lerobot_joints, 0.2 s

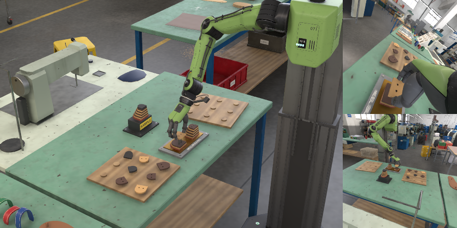R joints -46 60 96 -17 70, 277 -476 80, 4 -1 -100, 97 -24 4, 45, tips 15 14 124, 23 74 125, 6 76 125, -10 43 56. Torso joints 923. Base. Camera 1987 424 1283, -76 -42 -49, -48 88 -1
{"j1.pos": -46.3, "j2.pos": 60.0, "j3.pos": 96.2, "j4.pos": -16.7, "j5.pos": 70.5, "grip.pos": 47, "thumb_x.pos": 14.7, "thumb_y.pos": 14.4, "thumb_z.pos": 124.2, "index_x.pos": 23.2, "index_y.pos": 74.0, "index_z.pos": 125.2, "middle_x.pos": 5.5, "middle_y.pos": 75.5, "middle_z.pos": 125.2, "ring_x.pos": -9.9, "ring_y.pos": 43.1, "ring_z.pos": 55.6, "t1.pos": 922.6, "forward.pos": 0.0, "left.pos": 0.0, "turn_left.pos": 0.0}

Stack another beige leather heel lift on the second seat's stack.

{"j1.pos": -46.8, "j2.pos": 60.7, "j3.pos": 96.9, "j4.pos": -17.1, "j5.pos": 71.3, "grip.pos": 32, "thumb_x.pos": 16.6, "thumb_y.pos": 47.3, "thumb_z.pos": 115.6, "index_x.pos": 21.7, "index_y.pos": 58.0, "index_z.pos": 121.7, "middle_x.pos": 5.5, "middle_y.pos": 59.6, "middle_z.pos": 120.3, "ring_x.pos": -9.8, "ring_y.pos": 42.7, "ring_z.pos": 56.0, "t1.pos": 914.4, "forward.pos": 0.0, "left.pos": 0.0, "turn_left.pos": 0.0}
